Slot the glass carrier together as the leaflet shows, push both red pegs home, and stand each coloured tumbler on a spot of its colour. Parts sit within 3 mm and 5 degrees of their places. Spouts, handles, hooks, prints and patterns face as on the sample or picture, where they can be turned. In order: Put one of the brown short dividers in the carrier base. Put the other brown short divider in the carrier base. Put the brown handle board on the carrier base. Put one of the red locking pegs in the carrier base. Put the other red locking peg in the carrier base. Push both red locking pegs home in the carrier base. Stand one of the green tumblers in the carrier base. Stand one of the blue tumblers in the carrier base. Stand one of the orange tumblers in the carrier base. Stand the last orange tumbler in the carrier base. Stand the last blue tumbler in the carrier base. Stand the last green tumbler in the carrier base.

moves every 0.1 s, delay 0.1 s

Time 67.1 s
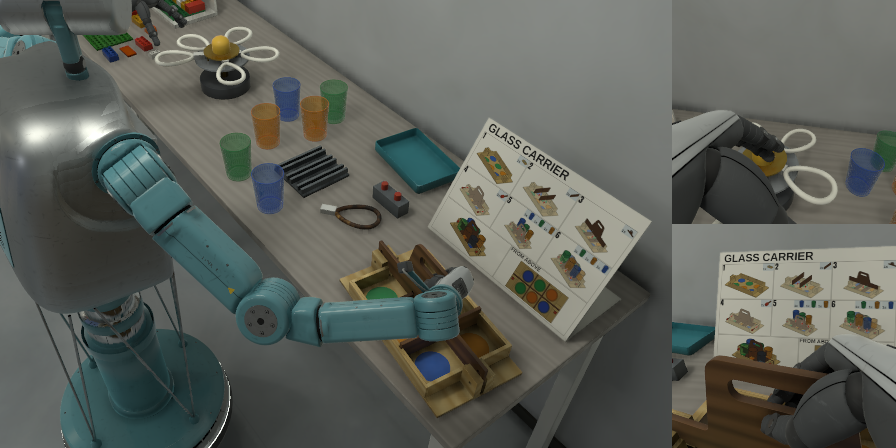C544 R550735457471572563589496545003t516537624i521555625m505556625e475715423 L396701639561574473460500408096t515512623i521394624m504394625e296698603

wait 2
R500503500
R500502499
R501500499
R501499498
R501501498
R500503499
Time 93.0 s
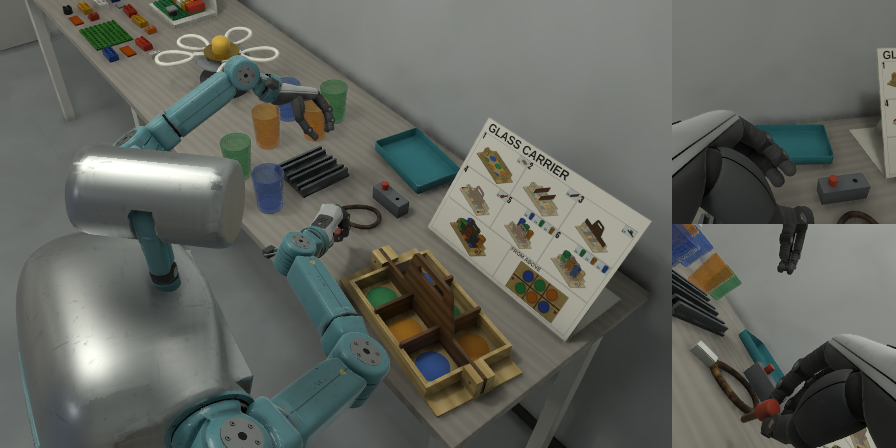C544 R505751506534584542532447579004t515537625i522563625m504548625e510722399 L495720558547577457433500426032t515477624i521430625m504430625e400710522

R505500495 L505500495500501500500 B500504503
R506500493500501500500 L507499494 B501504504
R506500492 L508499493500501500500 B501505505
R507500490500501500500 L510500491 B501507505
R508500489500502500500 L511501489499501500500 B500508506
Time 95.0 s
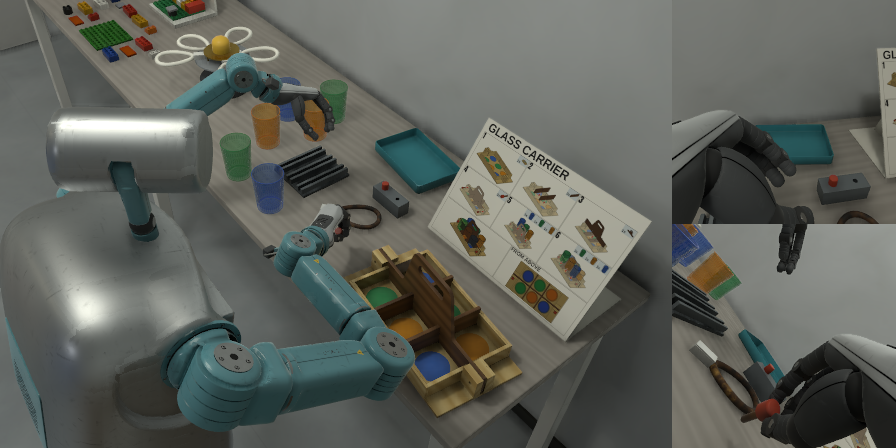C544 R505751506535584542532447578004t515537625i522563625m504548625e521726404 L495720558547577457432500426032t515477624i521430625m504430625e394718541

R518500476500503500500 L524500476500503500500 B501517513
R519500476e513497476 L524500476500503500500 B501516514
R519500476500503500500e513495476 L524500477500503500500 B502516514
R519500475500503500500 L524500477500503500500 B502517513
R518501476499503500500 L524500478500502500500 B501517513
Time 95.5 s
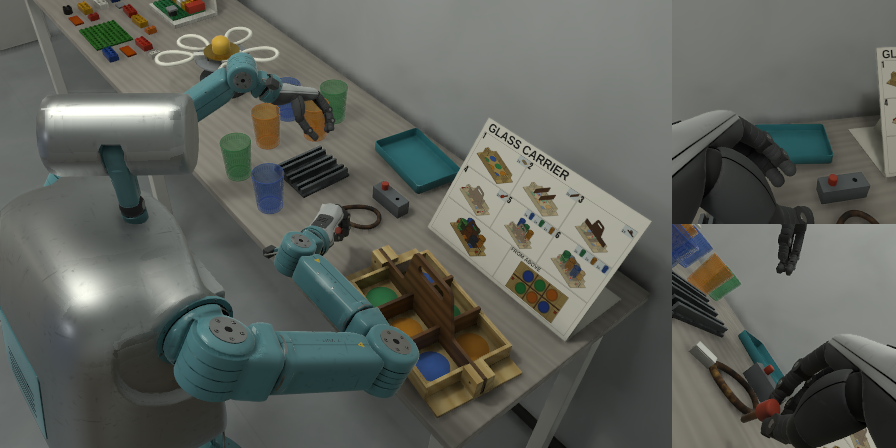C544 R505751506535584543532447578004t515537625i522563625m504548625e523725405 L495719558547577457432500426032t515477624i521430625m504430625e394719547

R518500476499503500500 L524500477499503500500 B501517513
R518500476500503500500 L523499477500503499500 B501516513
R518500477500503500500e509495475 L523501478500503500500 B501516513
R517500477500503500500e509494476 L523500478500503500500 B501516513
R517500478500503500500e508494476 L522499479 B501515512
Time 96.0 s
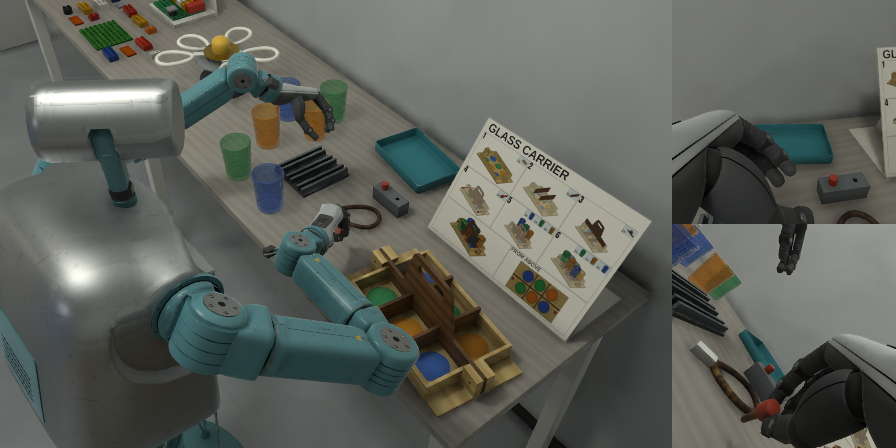C544 R505751506535584542532447579004t515537625i522563625m504548625e522723406 L495719558547577456432500427032t515477624i521430625m504430625e393720551

R516501479 L521500479500502500500 B501514511
R516500480500502500500 L520500480500503500500 B501514511
R515500480500503500500 L519500481 B501514511
R514500482 L518500483500502500500 B501513510
R514500483500502500500 L518500483500502499500 B501512510
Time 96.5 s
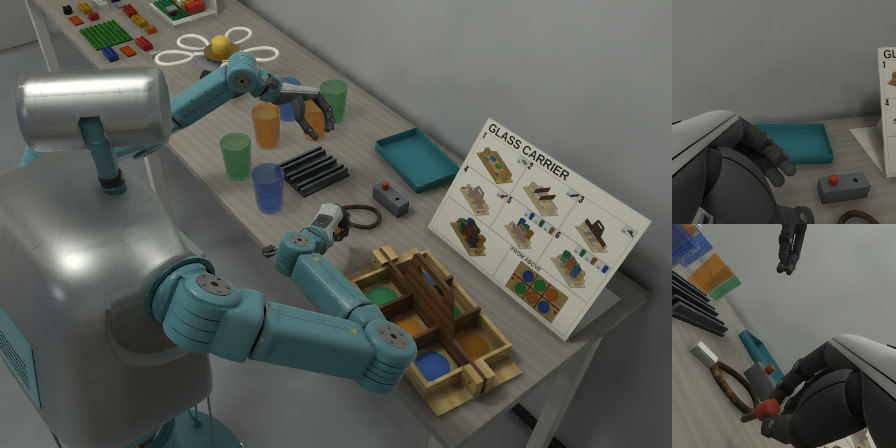C544 R505751506535584542532447579004t515537625i522563625m504548625e521721405 L495719558547577456432500426032t515477624i521430625m504430625e393720554

R513500483500502500500 L517500484500502500500e512497497 B501511509
R512500484500502500500 L514500486500502500500 B501510508
R511500486500502500500 L513500487 B501510508
R510500488 L513500487500501500500 B501509507
R508500489500501500500e502492488 L512500489500501500500 B500508506
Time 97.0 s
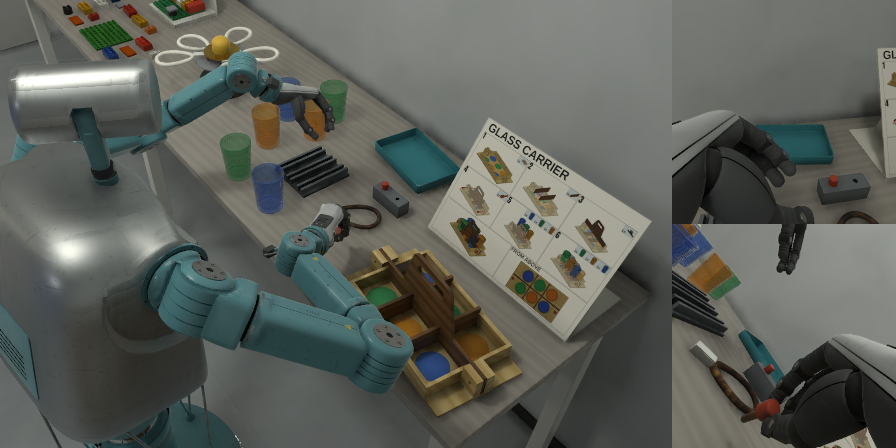C544 R505751507535584542532447579004t515537625i522563625m504548625e519719404 L495719558547577457432500426032t515477624i521430625m504430625e392719557

R508500489500502500500 L510500491500501500500 B500507505
R506499491 L508500491 B500506505
R505500493 L507500493500501500500 B501505504
R505501495 L506500495 B501504503
R504500496 L505500496500501500500 B500503502
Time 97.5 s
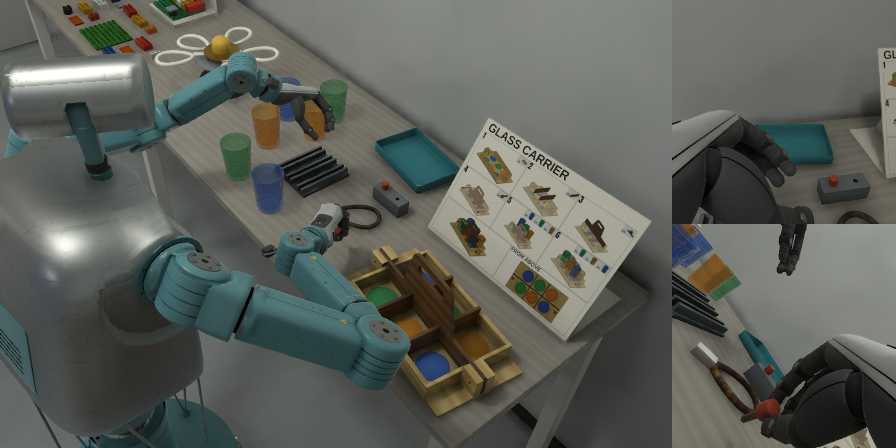C544 R505751506535584542532447579004t515537625i522563625m504548625e518716403 L495719558547577456432500426032t515477624i521430625m504430625e392719557

R502500497500501500500 B500502502
L501500499
hold
R501500500
hold
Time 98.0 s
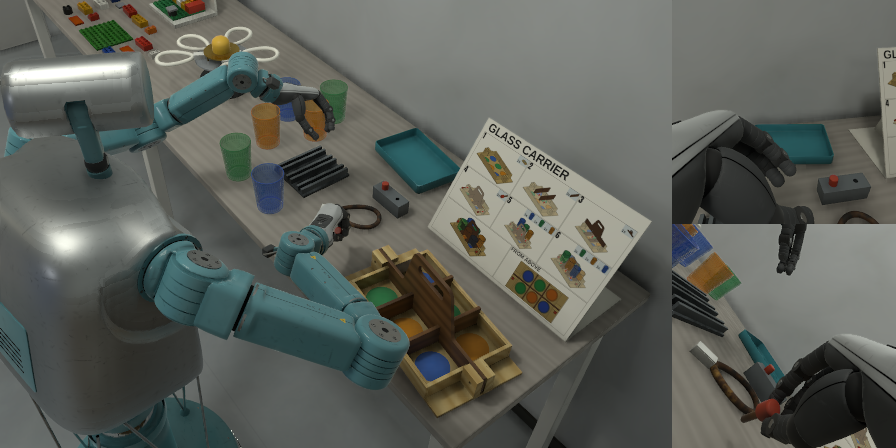C544 R505751506535584542532447578004t515537625i522563625m504548625e518716403 L495720558547577456432500426032t515477624i521430625m504430625e391719557

hold
hold
R510497510496500502500 L508512502495499500500
R520492521492500504500 L517525505489499499500
R529489531489500506500 L525537508485498498500
R532487535487500507500e508475534 L527542509483498498500
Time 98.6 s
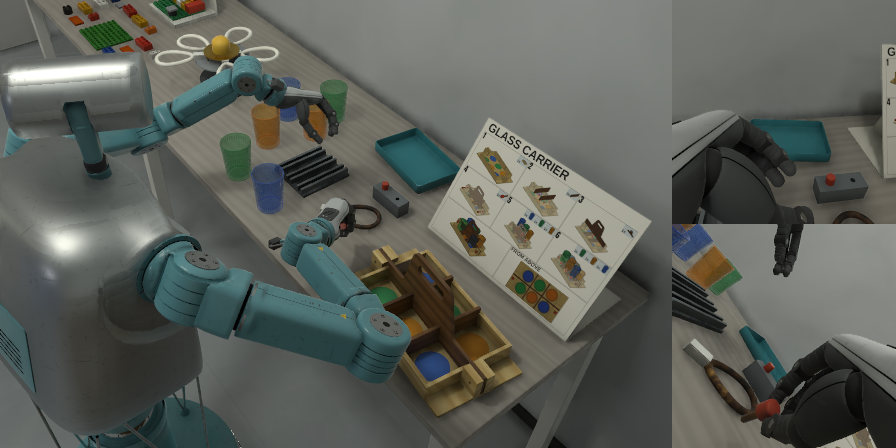C544 R511749512531588536534454582004t515537625i522563625m504548625e520712410 L500726559548572449433493426032t515477624i521430625m504430625e395722554

R534485538486500508500 L529544508482498498500
R535485538486499508500 L528543508482498498500
R535486538486499508500 L524536507485497498500
R535486537486500508500 L518526505489498499500
R532487535487500508500 L509514503
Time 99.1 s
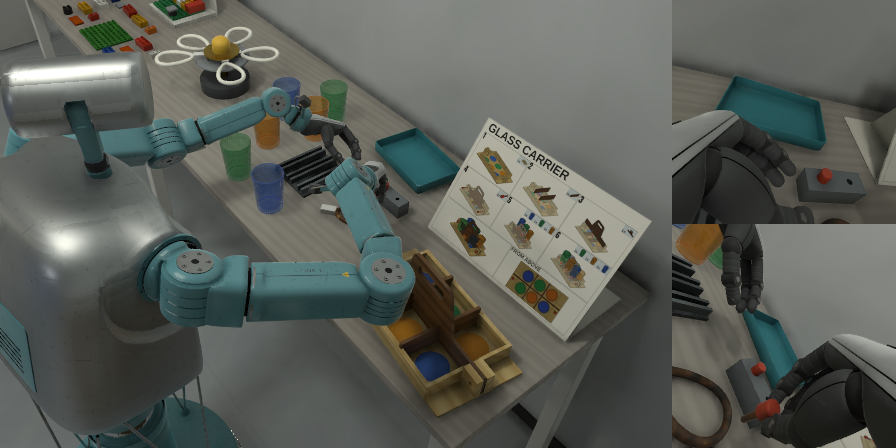C544 R529742531518598513538481591004t515537625i522563625m504548625e520699432 L514746562551552432435472429032t515477624i521430625m504430625e409720545

R530488532488500507500 L503505501499499500500
R523498524491500505500
R514510514495500502500
R507515505
R503509501499500500500
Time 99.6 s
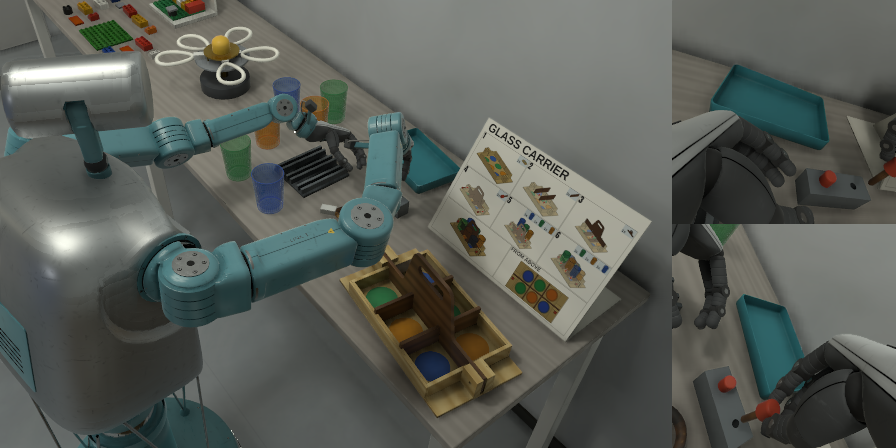C544 R540741543508600497539500592004t515537625i522563625m504548625e513696451 L515748562552550431435470430032t515477624i521430625m504430625e410719544

hold
hold
hold
R501505501500501499500
R502508503500500498500
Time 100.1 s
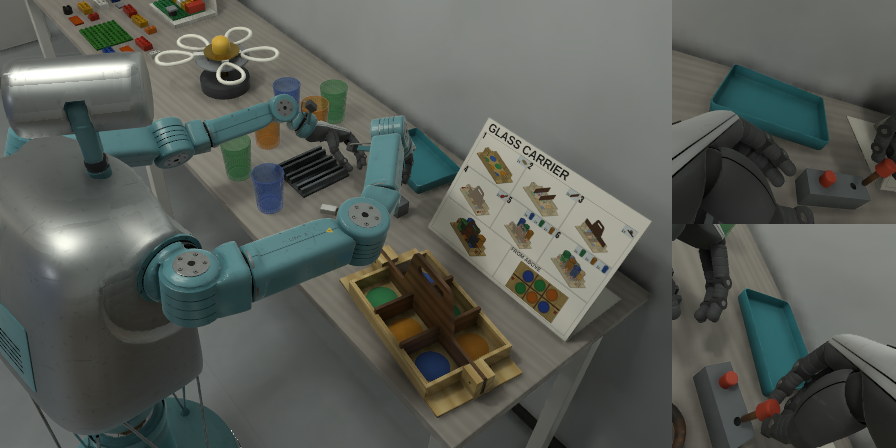C544 R541743543509600496539500592004t515537625i522563625m504548625e513696451 L515748562552550431435470430032t515477624i521430625m504430625e410719544

R502509502500500498500
R502507501
R501504500
R500502500
hold
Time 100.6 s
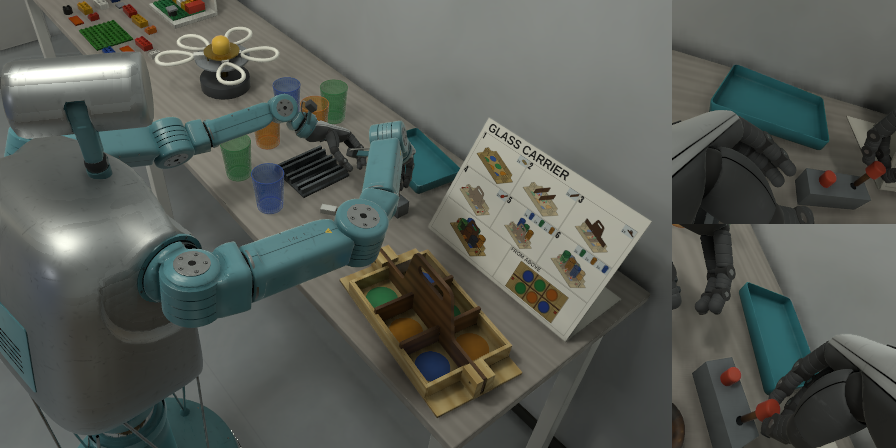C544 R541746543511599496539499592004t515537625i522563625m504548625e512698452 L515748562552550431435470430032t515477624i521430625m504430625e410719544

hold
hold
R500503500
R500506500e500499501
R500509500
R500509500
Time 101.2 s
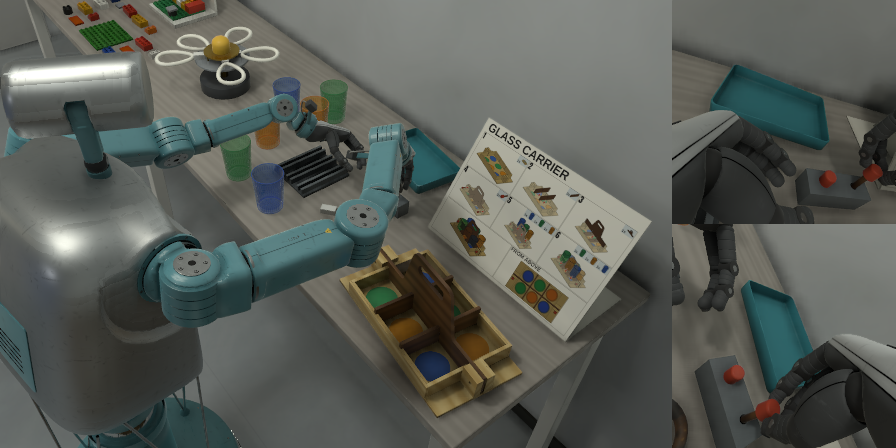C544 R541748543511599496539499592004t515537625i522563625m504548625e512698452 L515748562552550431435470430032t515477624i521430625m504430625e410719544

R500511500
R500513500
R500513500
R500511500
hold
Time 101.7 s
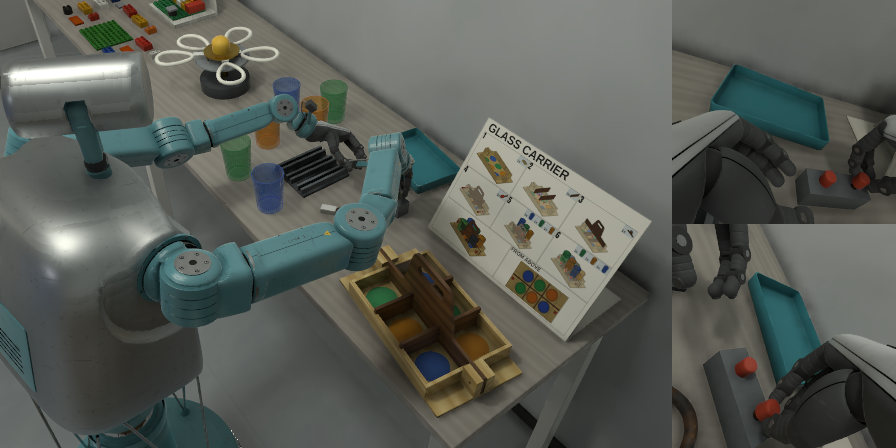C544 R541754543511599496539499592004t515537625i522563625m504548625e511701452 L515748562552550431435470430032t515477624i521430625m504430625e410719544

hold
R500500500
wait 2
Rt501502499i500498499
Rt500501500i500499500
Rt500499500i500501500m500501500
Rt500498500i500502500m500502500
Rt500498500i500502500m500503500
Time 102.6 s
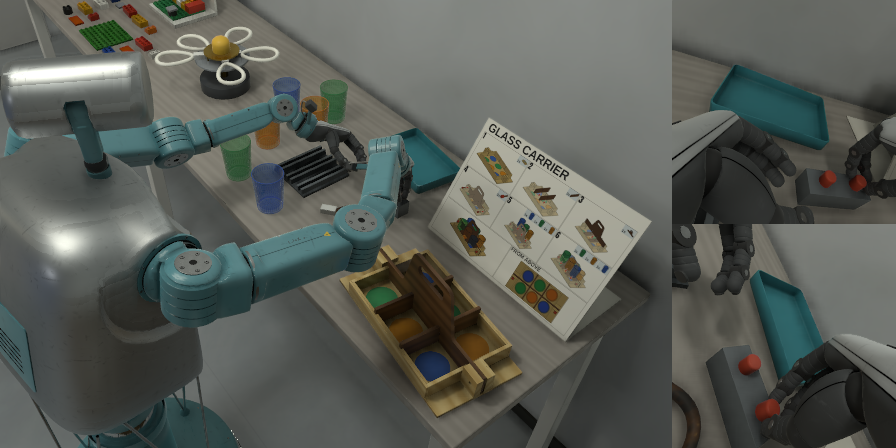C544 R541755543511599496539499592006t515535625i522564625m504548625e511701452 L515748562552550431435470430032t515477624i521430625m504430625e410719544

Rt500497500i500503500m500504500
Rt500492500i500508500m500513501
Rt500489500i500512500m500519501
Rt500491499i499509500m500516500
Ri499503500
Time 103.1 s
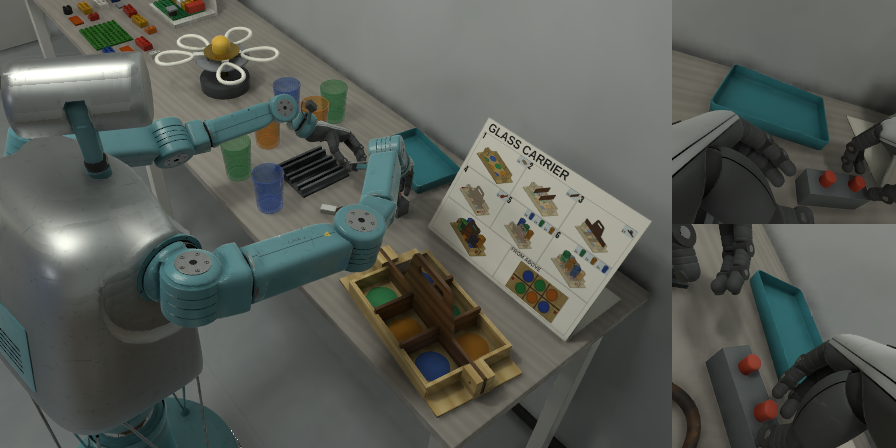C544 R541755543511599496539499592032t515525625i522576626m504567625e511701452 L515748562552550431435470430032t515477624i521430625m504430625e410719544

Ri500498500m500504500
Ri500496500
Ri500495500
hold
hold
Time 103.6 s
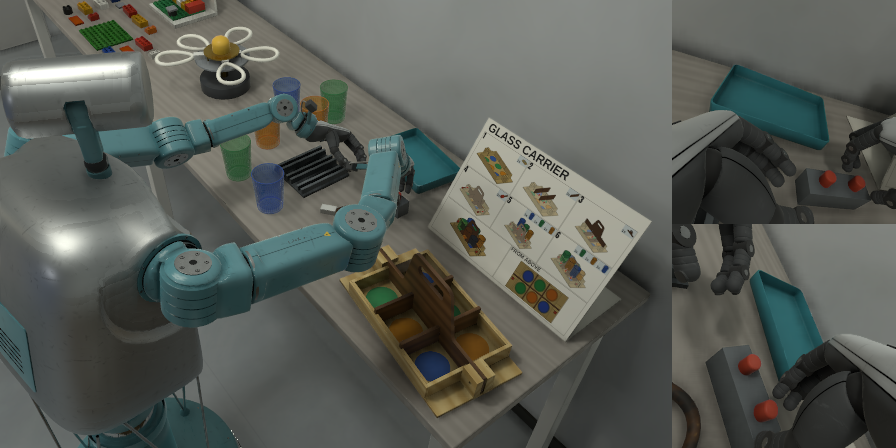C544 R541755543511599496539499592033t515523624i521571625m504571625e511701452 L515748562552550431435470430032t515477624i521430625m504430625e410719544

R496499502498500495500
R493498503495500490500
R491499504494500487500
R492501504495500488500
R495501503497500492500
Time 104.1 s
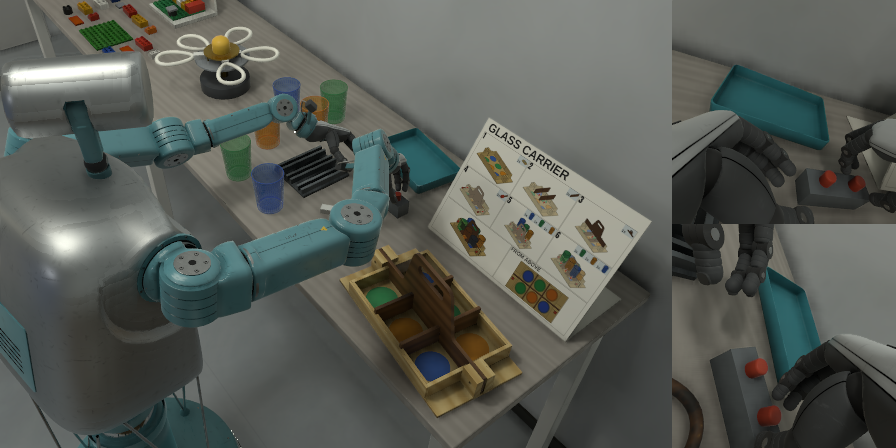C544 R539755544526596489539500592033t515523624i521570625m504571625e510700455 L515748562552550431435470430032t515477624i521430625m504430625e410719544

hold
hold
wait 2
Rt501505500i500494500m500495500
Rt501510500i500490500m500489500
Rt501502500i500498500m500499500
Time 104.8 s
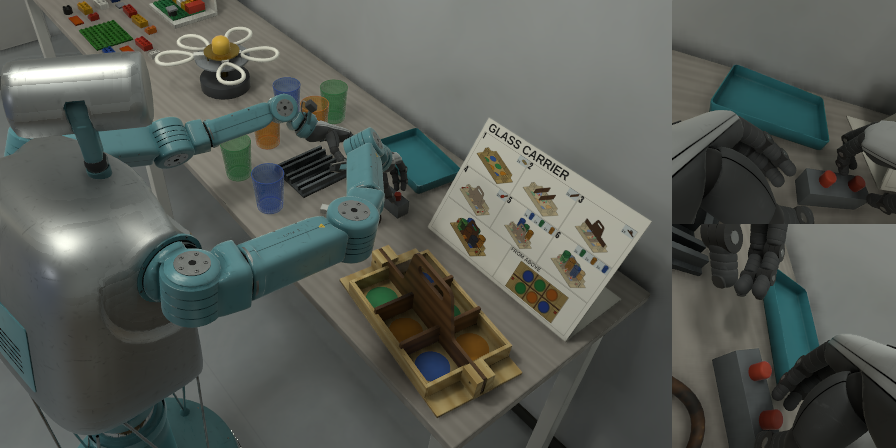C544 R538755545529595488539500592027t515525624i521567626m504568625e509700456 L515748562552550431435470430032t515477624i521430625m504430625e410719544

Rt501507499i500495499m500498499
Rt500502500i500496500m500496500
Ri500496500m500496500
Rt499502500m500496500
Ri500498500m500499500
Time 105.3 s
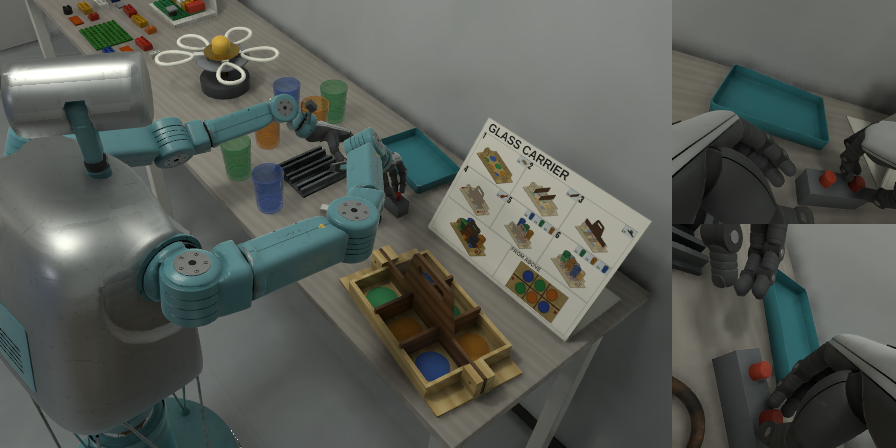C544 R538755545529595488539500592014t516532624i521560625m504561625e509700456 L515748562552550431435470430032t515477624i521430625m504430625e410719544

Rt500507498i500494498m500498499
Rt500499500i500499500m500501500
Rt500503499i500498499m500498499
Rt501507498i500496499m500496499
Rt501511497i499493498
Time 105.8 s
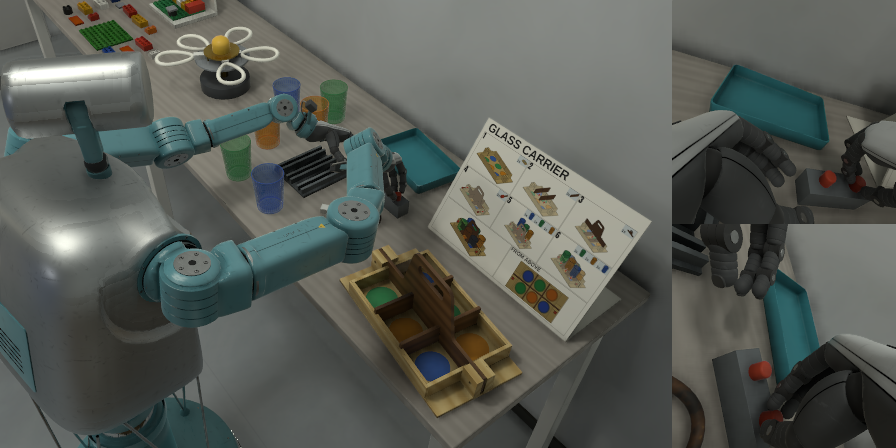C544 R538755545529595488539500592009t515535623i521557625m504560625e509700456 L515748562552550431435470430032t515477624i521430625m504430625e410719544

Rm500496499
Rt500508498
Rt500506499i500497499
Rt500504499i500498499
Rt500502500i500499500m500497500
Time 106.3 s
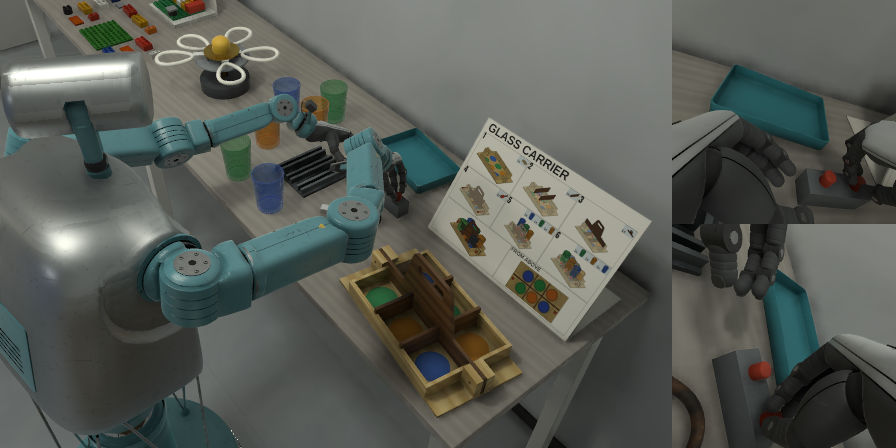C544 R538755545529595488539500592006t515536623i521555624m504560625e509700456 L515748562552550431435470430032t515477624i521430625m504430625e410719544

Rt500501499i500501500m500498499
Rt499500500
Rt499500500i500502500
R500501499t499499501m501499500
R500502499t499500500i500501501
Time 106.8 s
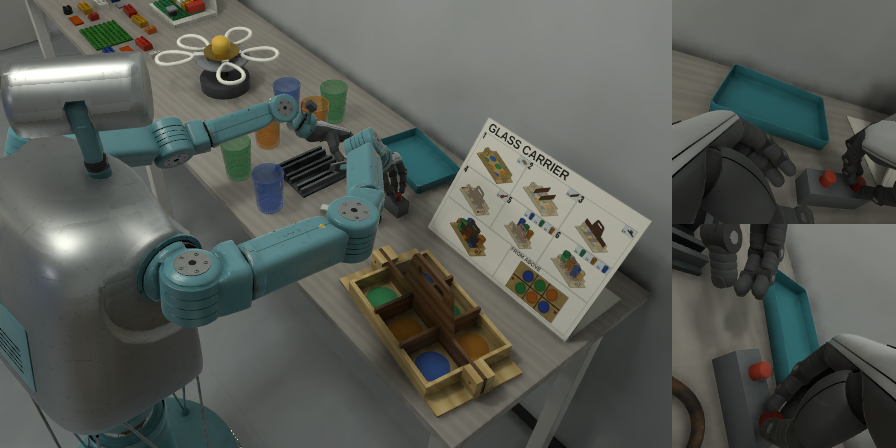C544 R538755545529595488539500592009t515534624i521557625m504559625e509700456 L515748562552550431435470430032t515477624i521430625m504430625e410719544

hold
hold
Rt500500499
hold
Rt500502500
Rt500504499i500498499m500498499
Rt500505499
Ri500497499m500497499
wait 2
Ri500499500
R500500500t501504499e498511499
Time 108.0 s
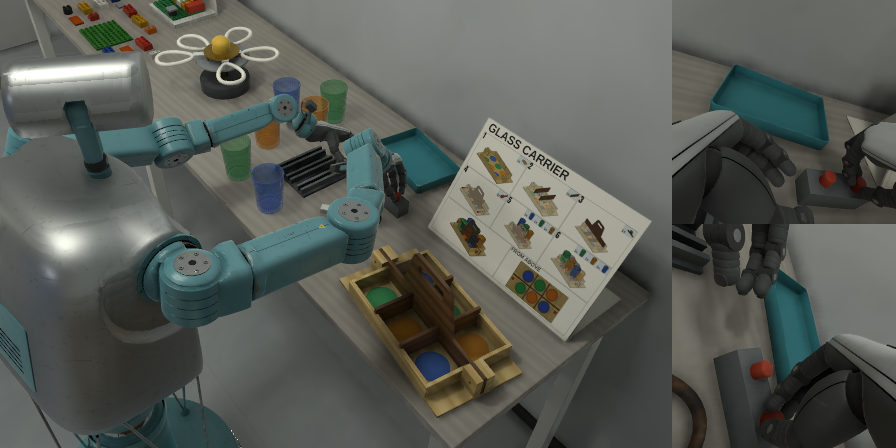C544 R538755545529595488539500592009t515534624i521556625m504560625e509700456 L515748562552550431435470430032t515477624i521430625m504430625e410719544

Re496519499
Re495522500
Rt500505499i500498499e493521501
Rt500504499e492521502
Rt500505499m500496499e490519503
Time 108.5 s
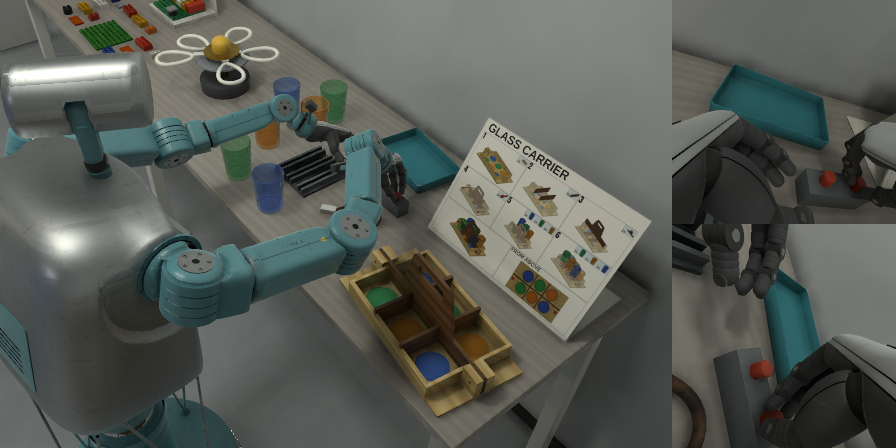C544 R538755545528595488539500592009t516535624i521556625m504560625e506710456 L515748562552550431435470430032t515477624i521430625m504430625e410719544

Rt500504499i500499500e489519503
R499500501e488518504
Rm500497498e487517505
Rt500505499e486516506
Ri500498499m500496498
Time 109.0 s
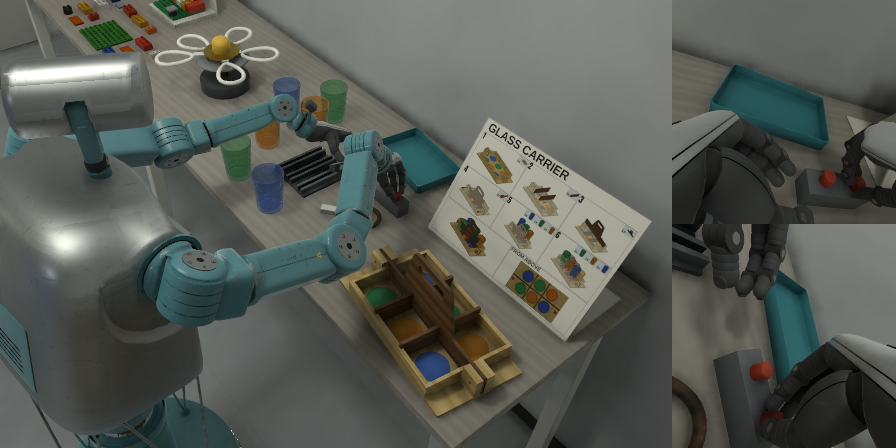C544 R538755545528595488539500592008t516535624i521556625m504559625e500719458 L515748562552550431435470430032t515477624i521430625m504430625e410719544

Rt500504499i500499499m500497499
hold
hold
R500487500 L490495509504501502500
R500472499 L480490518508502505500
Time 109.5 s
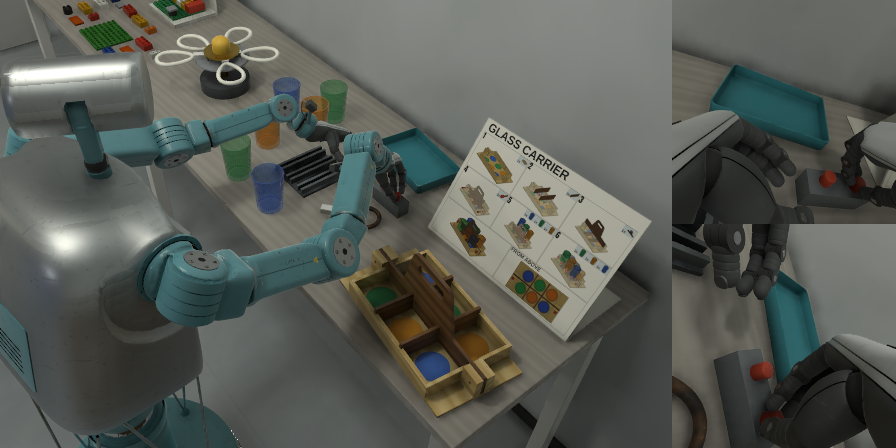C544 R538755545529595488539500592008t516535624i521556625m504560625e499720459 L515748563552551431435471430032t515477624i521430625m504430625e409719545

R498460498502501501500 L470485526512503508500
R497458496504504502500 L466483529514504510500
R494466492507507503500 L465482531514504510500
R491476488510510505500 L465481532514504510500
R490483484511512506500 L464482531515505511500
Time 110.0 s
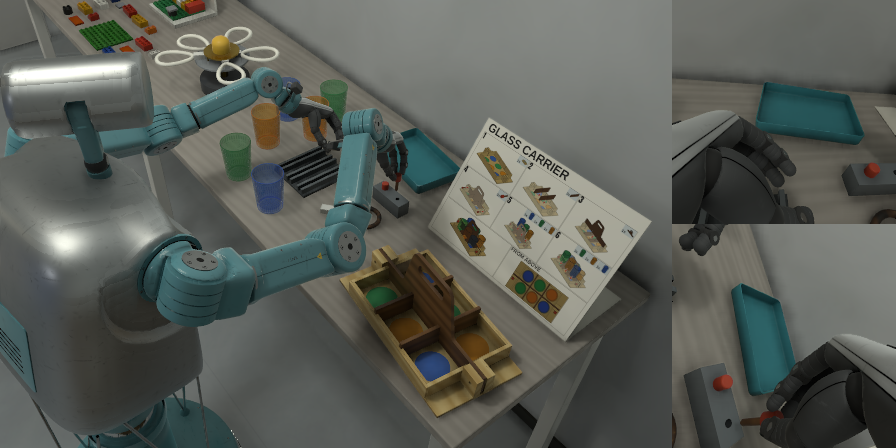C544 R536736542525597494546494589008t516535624i521556625m504560625e503717456 L498741578539572443435478427032t515477624i521430625m504430625e399714555

R490485484512513506500t499505498m501496498 L464482531515505511500e482481517
R490486485512513506500t499506498m501495498 L464483531515504510500e482481516
R490486485512512506500 L464483531515504510500
R490486484512512505500t499505499 L465482531515504510500
R490487484512512505500t499504499m500496498 L465483531515504511500
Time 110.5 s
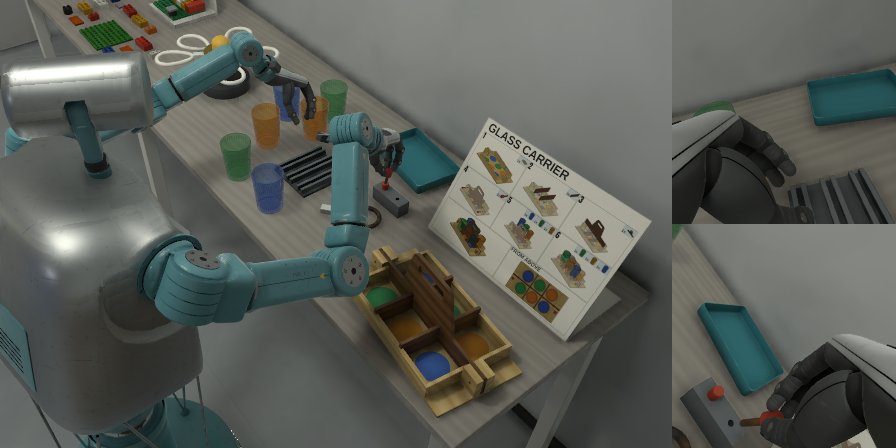C544 R530728535515598511565482573008t515535624i521556625m504560625e503725449 L479732595520591464433486427032t515477624i521430625m504430625e390705563

R489486485512513506500t499505499 L465483531515504511500
R489486485512513506500m500495498 L466484529514504510500
R489486485512512506500 L472487524511503508500
R489486485512512506500t500506498 L480491518508502506500
R489487485511512506500t500505498 L489496509505501503500
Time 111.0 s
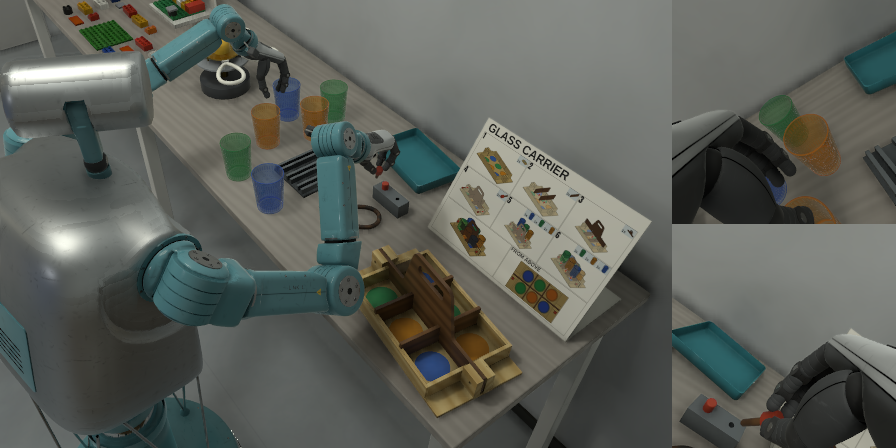C544 R525721527510595531582475551008t515535624i521556624m504560625e500732446 L462725611503599486430492429032t515477624i521430625m504430625e384699567

R489487486511512506500t499504498m500496498 L496498503
R489487486512512505500
R489487486511512505500t499504499e496506499 L501500500
R491489488509510505500e500502498
R494492491507507503500e502500498
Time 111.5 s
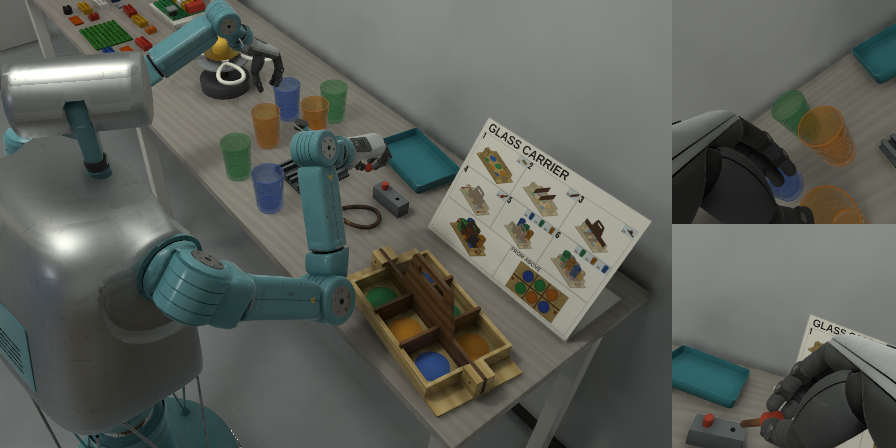C544 R519713520509587548593475527008t515535624i521556624m504559625e497735446 L460724613501599489430493429032t515477624i521430625m504430625e383699567

R496496495e502500498
R499499498501501501500
hold
hold
hold
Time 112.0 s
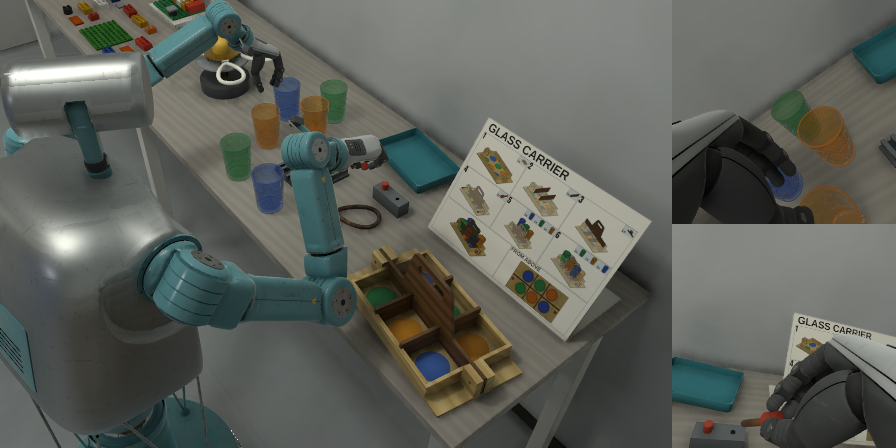C544 R518712519510585552595476521008t515535624i521556624m504559625e498735445 L460724613502599489430493429032t515477624i521430625m504430625e383699567

hold
R500500501
hold
R499499501
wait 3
B500497497
B499487489
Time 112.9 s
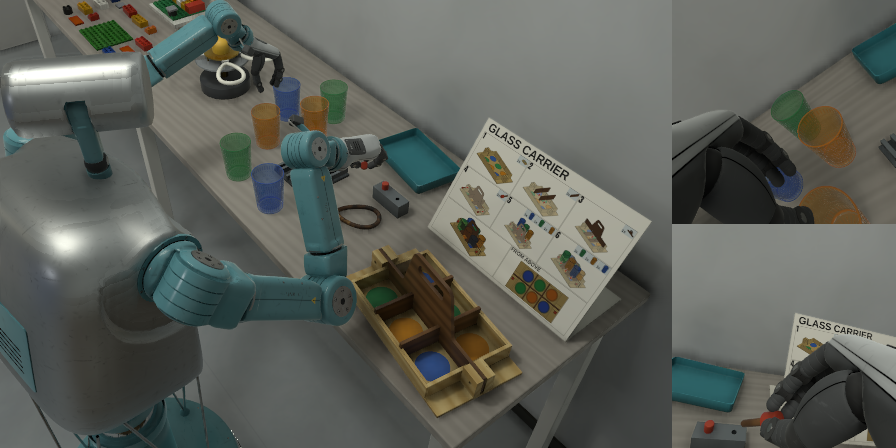C544 R517711519510585552595476521008t515535624i521556624m504559625e498735445 L460724613502599489430493429032t515477624i521430625m504430625e384699567

B497474478
R503501497500500500500 B496461468
B495450459
B494443453
R501500499 B493441450
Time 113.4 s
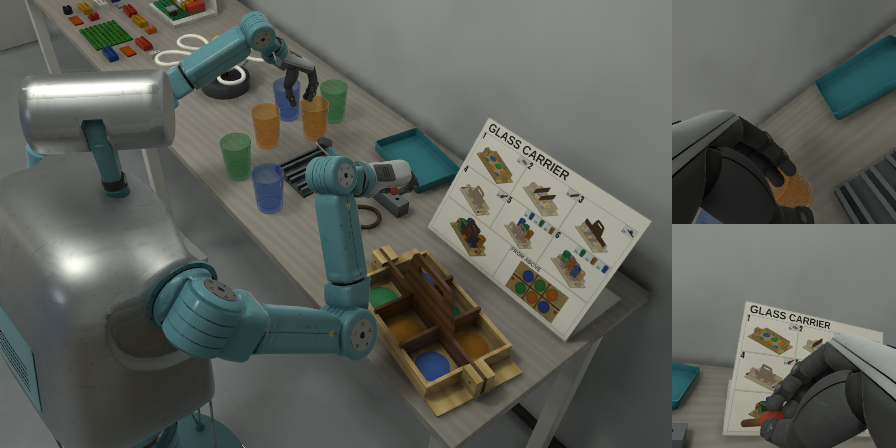C544 R538712489516585550596476511008t515535624i521556624m504559625e512735413 L492724589500599489422493437032t515477624i521430625m504430625e415699549

B493441450
B493444453
B494450458
B495460466
L499500502500500500500 B497472476
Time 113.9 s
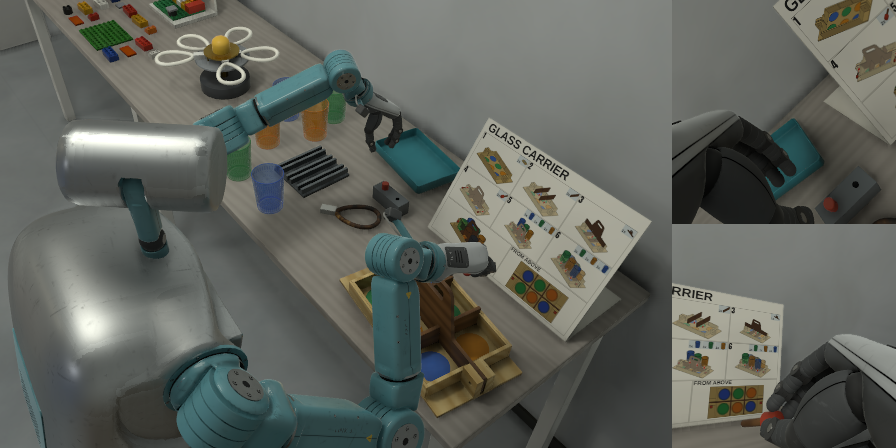C544 R564712436524585547597476493008t515535624i521556624m504559625e524735369 L536724543498599489412493452032t515477624i521430625m504430625e451699519

B499485487
L499501502
hold
hold
hold
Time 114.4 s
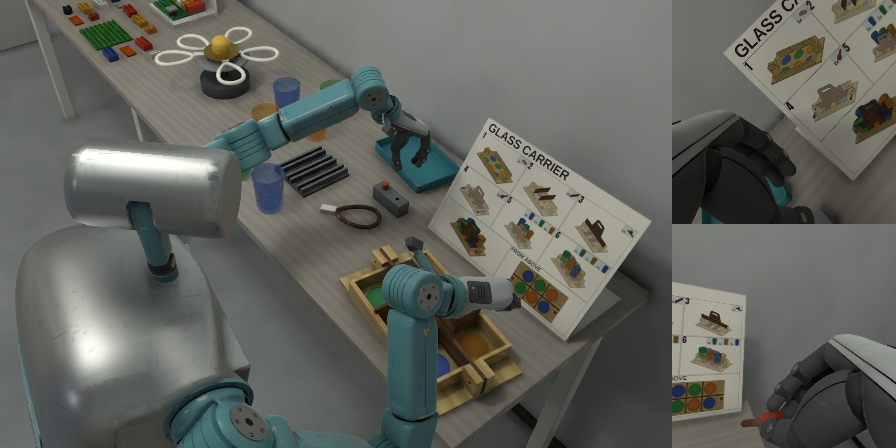C544 R567712427526585546597476490008t515535624i521556624m504559625e525735364 L543724534498599489411493455032t515477624i521430625m504430625e455699515

hold
hold
hold
R498505497504503500500t500508498i499498500 L497505506504501501500
R495511494508507501500 L493511512509502502500
R493517492511510501500m501495498 L490517518513503504500
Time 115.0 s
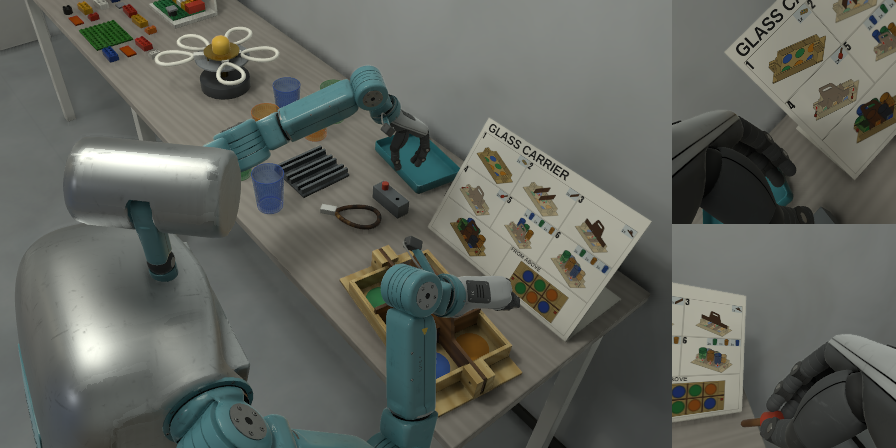C544 R567713426527583548596477486008t515535624i521556625m504560625e523738362 L542725536497600493411494456032t515477624i521430625m504430625e454700516

R491519492512511501500i500497499 L488520522514504505500
R491520491513512502500 L488521523515504505500
R491520491514512502500 L487522523516504504500
R491520491514512501500 L489526519514503503500
R491520490513512501500e474519488 L491530516511503503500
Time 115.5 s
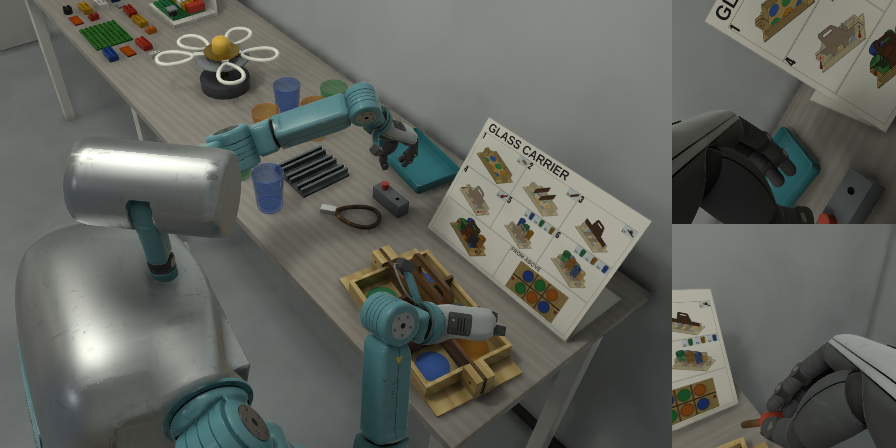C544 R563722422536571560591485462007t515536624i521555625m504560625e510751358 L536736548490597520408499461032t515477624i521430625m504430625e448705518

R491520490513512501500e479515484 L495529510507502502500
R491520491513512501500t500508497m500494498e482512481 L498524504
R491520491514512502500t500509497e478512485 L500514500
R491520491514512502500e473513489
R490521491513512502500e471513491
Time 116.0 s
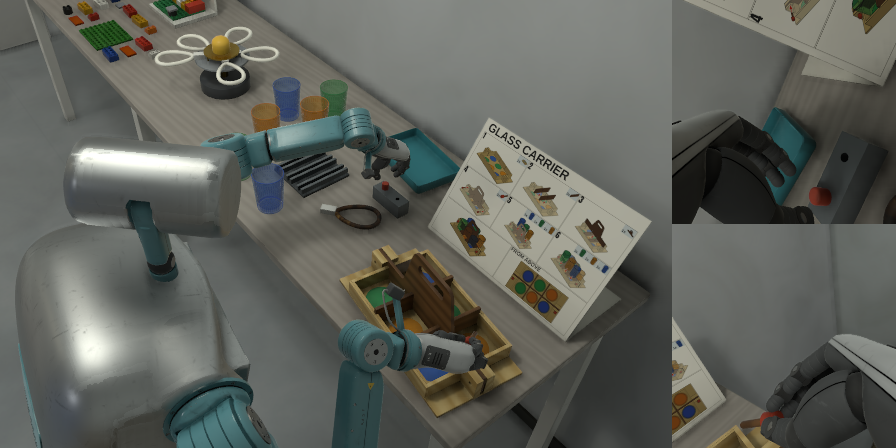C544 R558732417549557567581499441007t516536624i521555625m504560625e498758350 L534747552489595529407500463032t515477624i521430625m504430625e446710518

R491520492513512501500e476509489
R491520492514512501500e482506486
R491520491514512501500e480506488
R491520492513512502500e476506492
R491520492513512502500e480504493 L499500500
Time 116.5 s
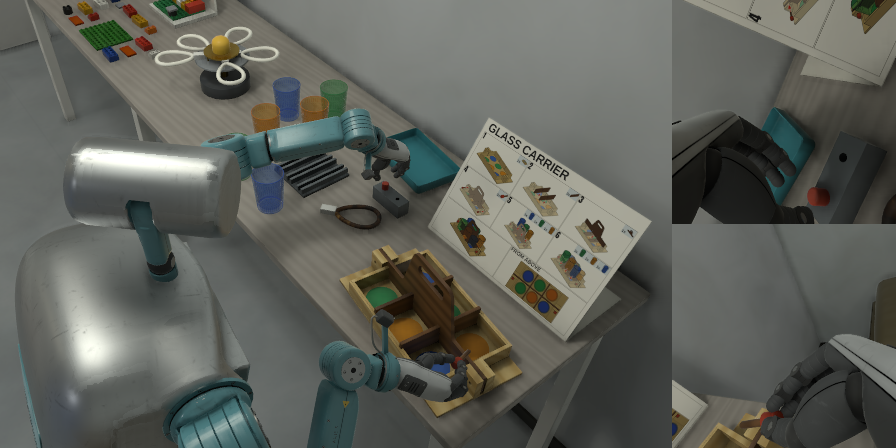C544 R554742413562541566566517427007t516536624i521555625m504560626e486762344 L534747552489595529407500463032t515477624i521430625m504430625e446710518

R491520492514512501500e485503490
R491521492514512501500e484503492
R492521493513512502500e479503497
R493522494512511502500e478502499
R500523498508508501500m500493497e487501499
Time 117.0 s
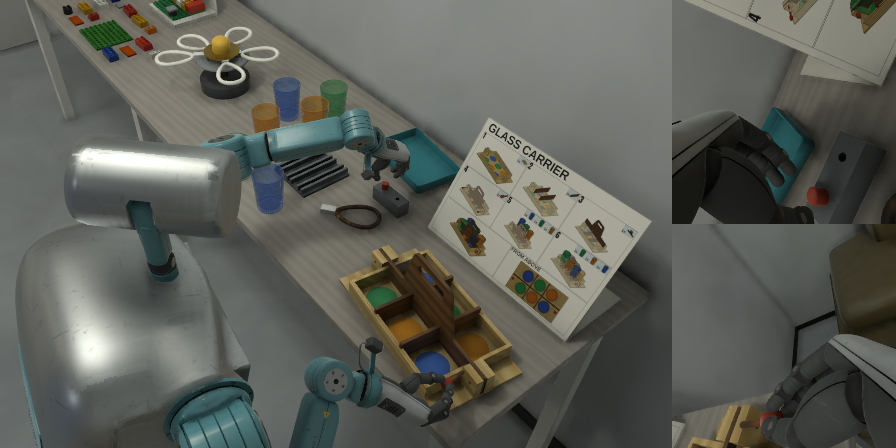C544 R550753409575527560549538421007t516536624i521555625m504560626e476763341 L534747552489595529407500463032t515477624i521430625m504430625e446710518

R506523502504503500500
R506515503501501500500
hold
hold
hold
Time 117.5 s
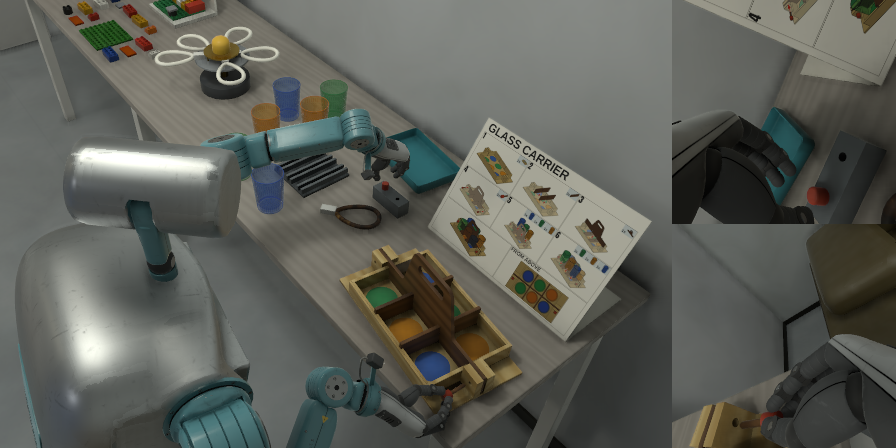C544 R551760409578524557545542421007t516536624i521555625m503560625e474763341 L534747552489595529407500463032t515477624i521430625m504430625e446710518

hold
R501498501500501501500
R502497502500502501500
R503496502500502501500
R502497501499502501500
R501498501
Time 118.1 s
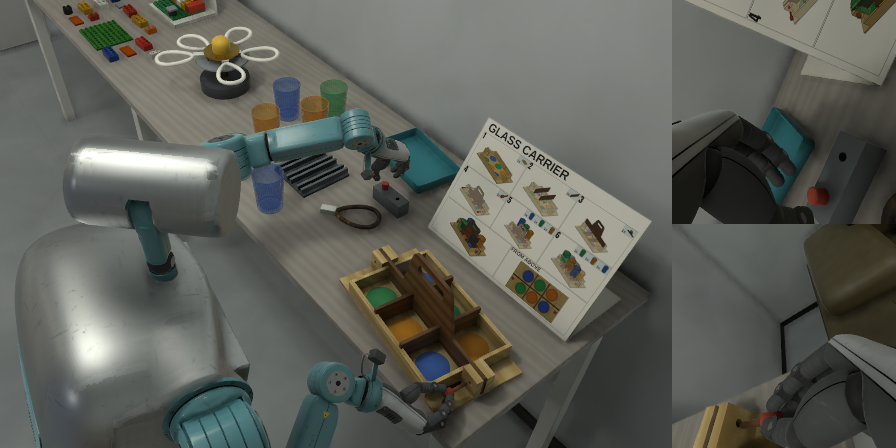C544 R552759409579525555542543420007t516536624i521555625m503560625e475763345 L534747552489595529407500463032t515477624i521430625m504430625e446710518

Rt499508497m501493497
hold
hold
hold
R503502500t498507498i500498499m501494497
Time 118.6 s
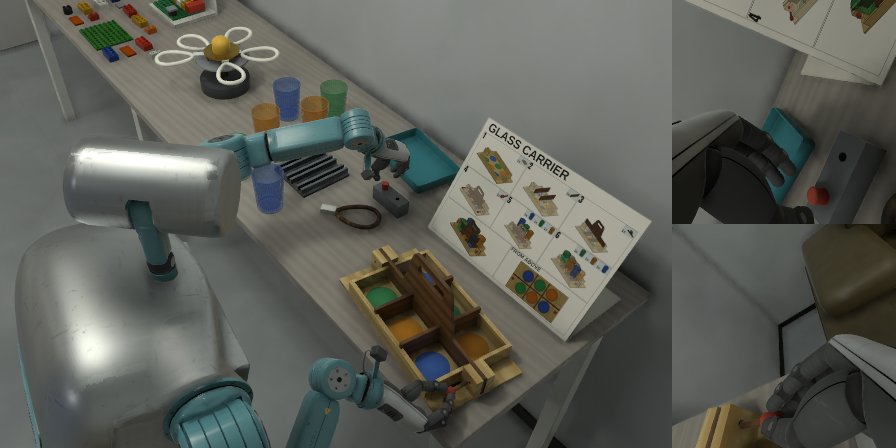C544 R552758409580526555542542419007t515536623i521555625m504560625e475763345 L534747552489595529407500463032t515477624i521430625m504430625e446710518

R505504500
R504504500
R502502500
R505500502
R509499505
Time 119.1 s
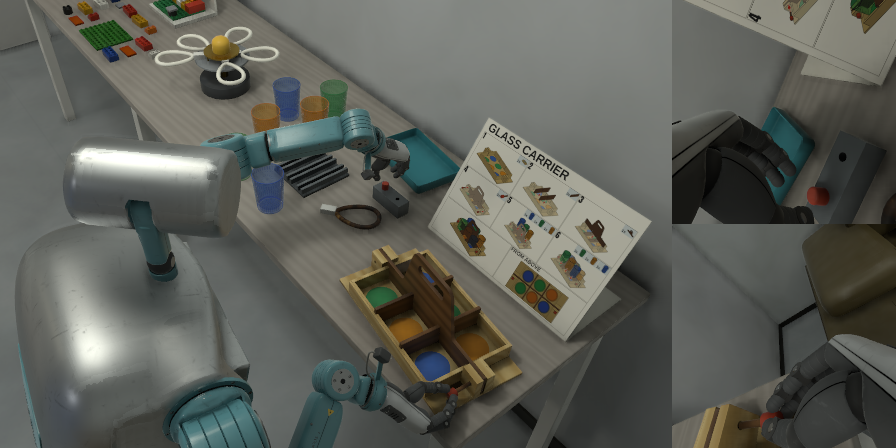C544 R554760410580526555542542419007t514535624i521555624m505560625e476763345 L534747552489595529407500463032t515477624i521430625m504430625e446710518

R507499505
Rt501509497m500493497
Rt500508497
Rt501509497
Rt500508498i500499500
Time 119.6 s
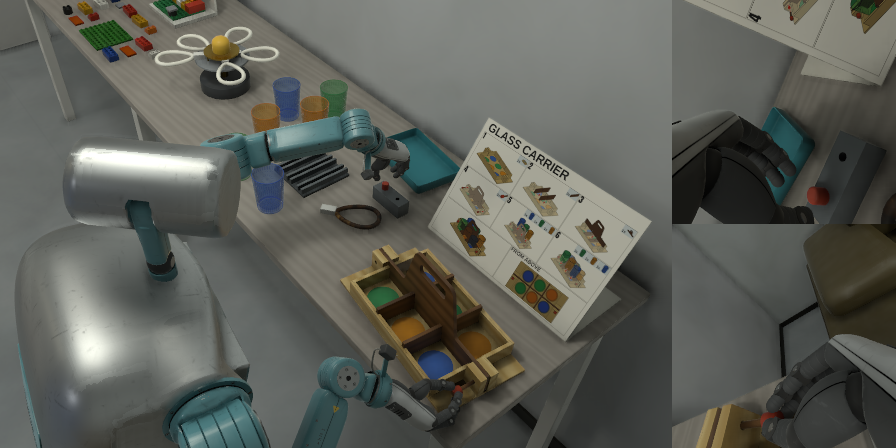C544 R556760411580526555542542419007t514536623i521555624m504560625e477763347 L534747552489595529407500463032t515477624i521430625m504430625e446710518

hold
Rt501509498
Rt501510497i499497499m500492497
Rt501512496
R500500500m501492496
